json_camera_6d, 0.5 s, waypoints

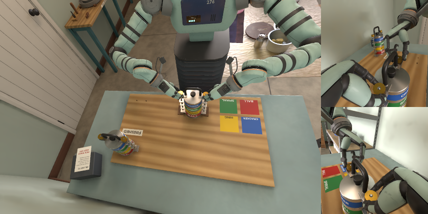R 91 -64 705, 67 13 73, 40 76 -50, 10, tips 13 24 104, 13 55 105, 6 37 62. L 202 -54 676, -24 6 97, 70 -68 21, 10, tips 13 -23 104, 13 -55 105, 5 -37 61. Base. Camera 775, -19 -47 -86
{"right": {"position": [0.091, -0.064, 0.705], "rotation": [0.627, -0.632, -0.455, 0.405, 0.764, -0.503], "gripper": 0.010, "thumb": [0.013, 0.024, 0.104], "index": [0.013, 0.055, 0.105], "middle": [0.006, 0.037, 0.062]}, "left": {"position": [0.202, -0.054, 0.676], "rotation": [-0.671, -0.732, -0.120, 0.703, -0.679, 0.214], "gripper": 0.010, "thumb": [0.013, -0.023, 0.104], "index": [0.013, -0.055, 0.105], "middle": [0.005, -0.037, 0.061]}, "base": [0.000, 0.000, 0.000]}

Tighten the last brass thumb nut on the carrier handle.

{"right": {"position": [0.090, -0.064, 0.705], "rotation": [0.636, -0.613, -0.469, 0.379, 0.777, -0.502], "gripper": 0.015, "thumb": [0.014, 0.018, 0.104], "index": [0.014, 0.057, 0.104], "middle": [0.006, 0.037, 0.062]}, "left": {"position": [0.202, -0.055, 0.676], "rotation": [-0.678, -0.726, -0.119, 0.694, -0.685, 0.222], "gripper": 0.000, "thumb": [0.014, -0.031, 0.102], "index": [0.014, -0.045, 0.103], "middle": [0.005, -0.037, 0.056]}, "base": [0.000, 0.001, 0.000]}
